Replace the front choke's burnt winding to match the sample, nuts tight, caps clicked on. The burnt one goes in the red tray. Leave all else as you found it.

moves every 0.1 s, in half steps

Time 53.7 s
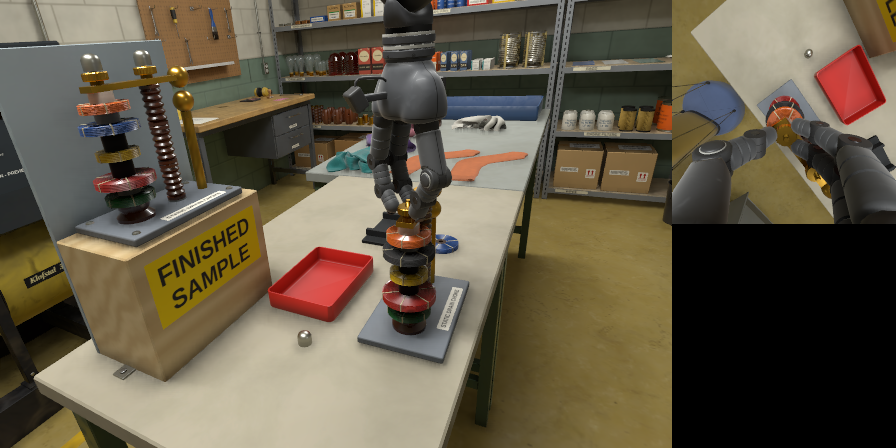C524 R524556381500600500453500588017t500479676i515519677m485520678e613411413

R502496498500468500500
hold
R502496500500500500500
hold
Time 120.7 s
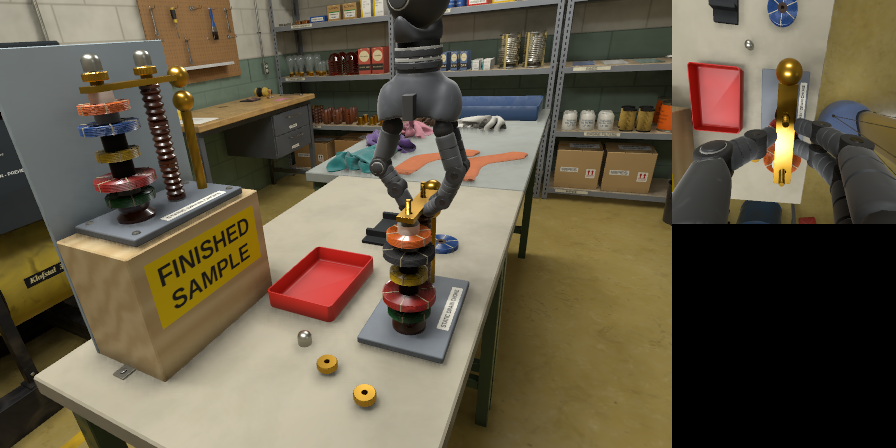C524 R529559393500600500590500456018t500481676i515521678m485521678e623433430

R502460496
R502448498
R502438500
R502434506
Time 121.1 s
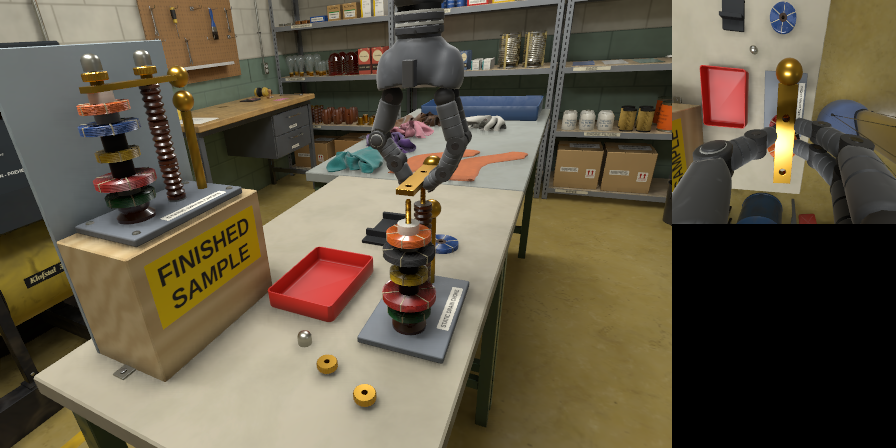C524 R529548393500600500590500456018t500481676i515521678m485521678e627429428

R502452526
R499476552
R499502578500502498500
R498522590
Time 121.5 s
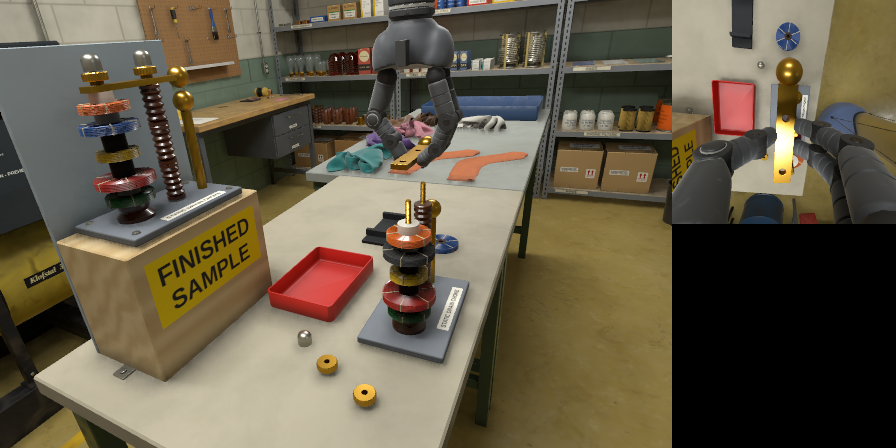C524 R528545407500600499590499456018t500481676i515521678m485521678e632428427

R498536592
R498540590
R500542586504502500500
R499544584
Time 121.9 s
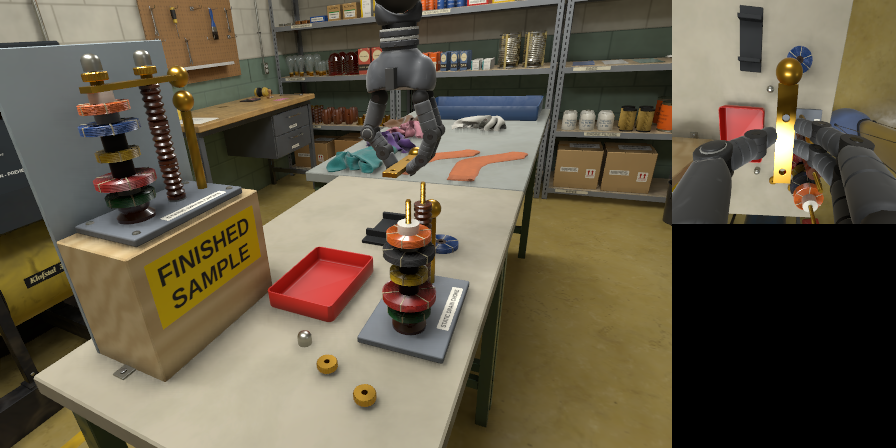C524 R527555427501600499589499455018t500481676i515521678m485521678e632435431

R499548584
R500552586502502502500
R499554582
R499554582
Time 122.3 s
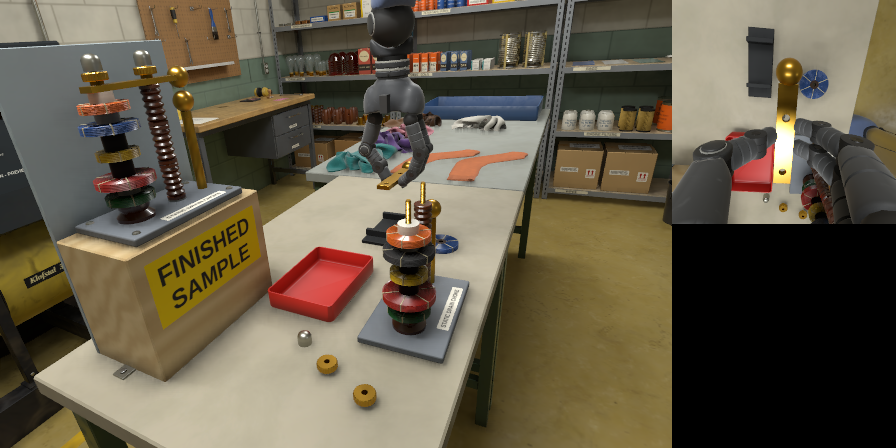C524 R527566443500600499589499454018t500481676i515521678m485521678e630442435

R499554580
R499556580504502500500
R499560576
R499562572
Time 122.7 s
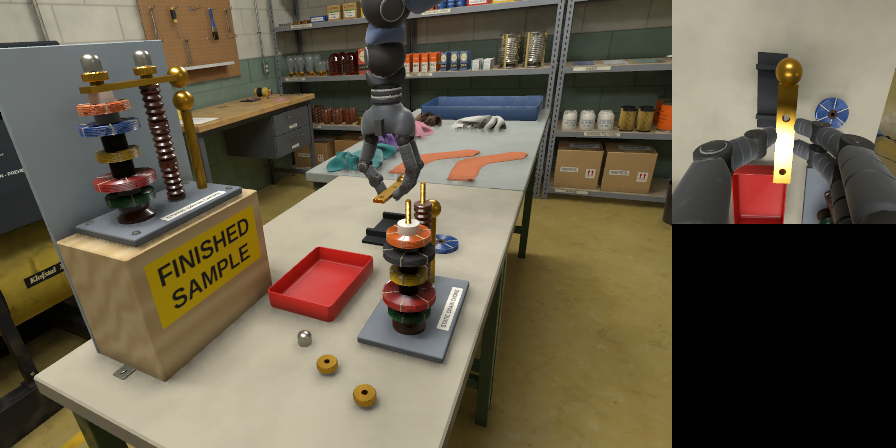C524 R526581464501600499589499454018t500481676i515521678m485521678e625450439

R500560562
R499552550
R502540530
R501524514
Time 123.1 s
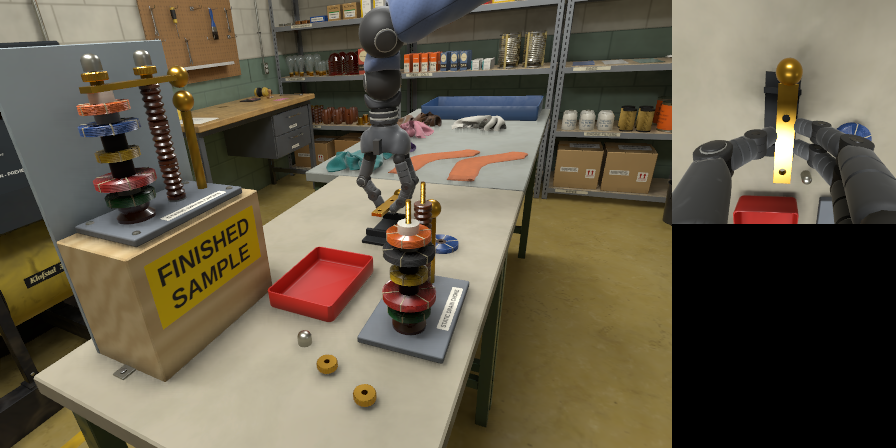C524 R525592473501600499589499454018t500481676i515521678m485521678e620457441

R502508502
R502498498
hold
hold
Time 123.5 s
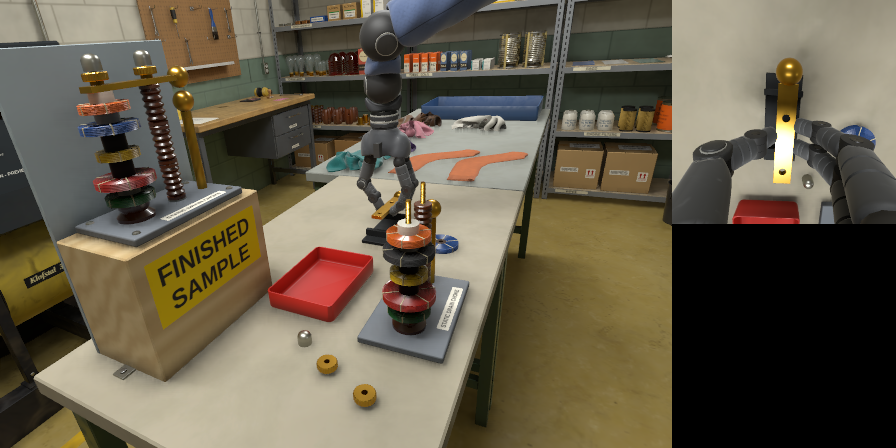C524 R525593474500600500589500453018t500481676i515521678m485521678e620458441

R498508500
R496520500
R496528500
R500526500
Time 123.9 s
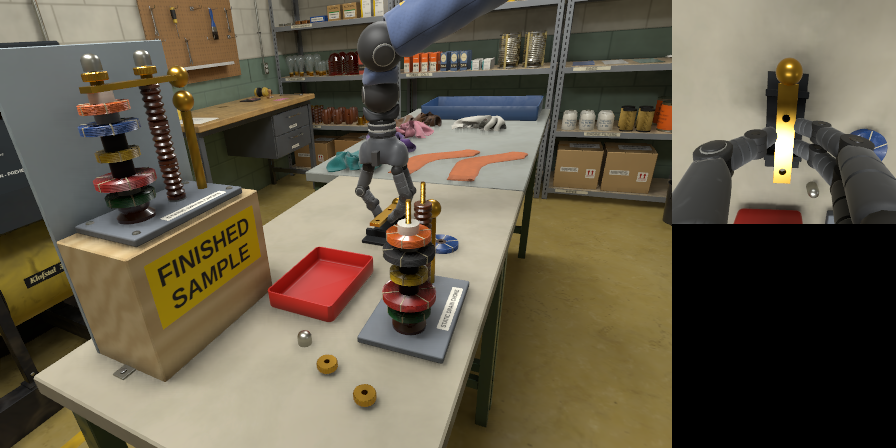C524 R524599474500600500589500453018t500481676i515521678m485521678e618461442

R502520498
R502508498
R502502496t500526488i500478491
hold
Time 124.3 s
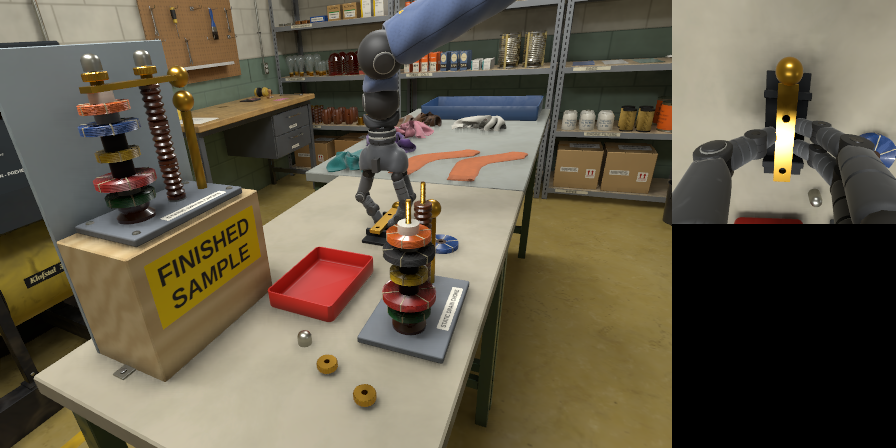C524 R524601474500600500588500453017t500481676i515521677m485521678e617463443

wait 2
Rt500514494i500489496m500489496
R504496498t500499500i500499500m500499500
Rt500499500i500501500m500501500
R502494498t500498500i500503500m500503500
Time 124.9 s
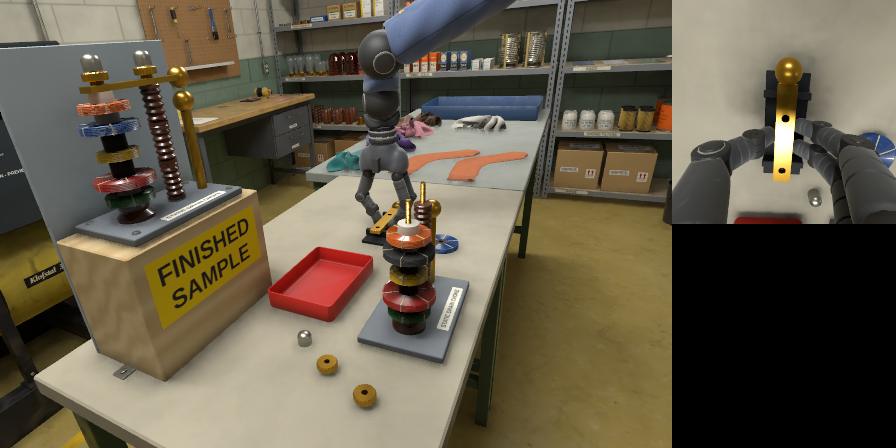C524 R524601474500600500589500453022t500478676i515522678m485522678e617463443

R502484498t500497500i500504500m500504500
R502468494t500491500i500508500m500508500
R503442484t500483500i500516500m500515500
R502420474t500477500i500522500m500522500
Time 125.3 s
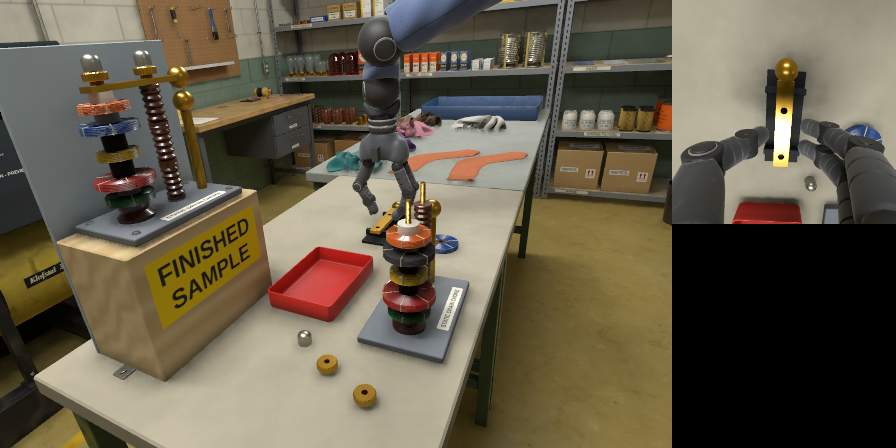C524 R524593472500600500588500453046t500465677i515534678m485533678e619459442

R501408460t500481500i500518500m500518500
R500406444
R500412432m500505500
R501418424
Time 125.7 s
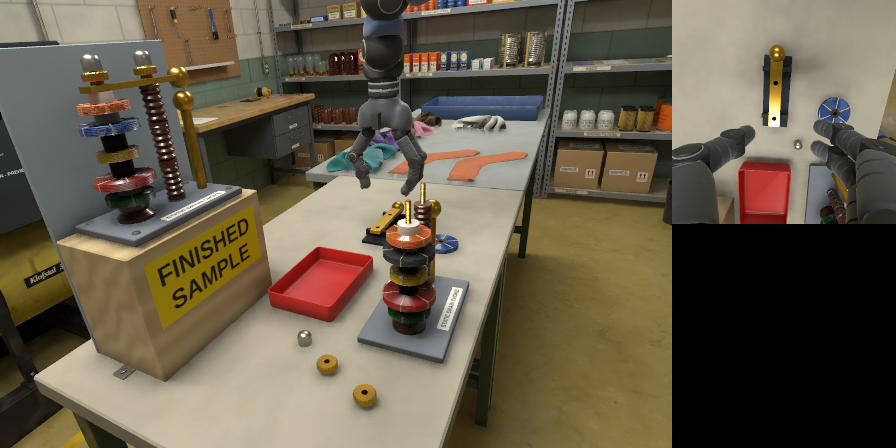C524 R524576462500600501588501453074t500451677i515548678m485547678e624448438

R501424418
R500428412498498500500
R500436408
R500440404
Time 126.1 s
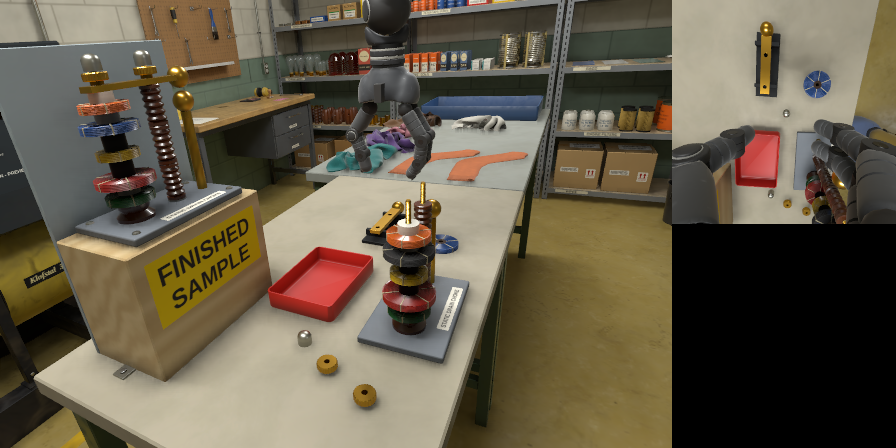C524 R524559441499600501589501454075t500450677i515548678m485548678e629440434

R500444402
R500446400498498498500
R499452398
R497456396e486454473
